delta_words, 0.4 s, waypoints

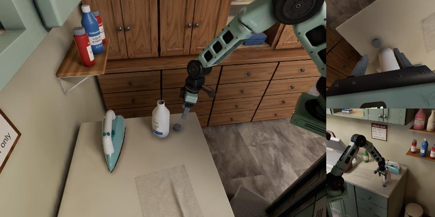R 99 595 616, -19 98 -6, -10 -8 -99, 70. Camera 733, 0 69 73, 100 0 0

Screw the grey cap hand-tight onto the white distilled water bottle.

R left 18 down 87 away 13 tipaway 5 ccw 19
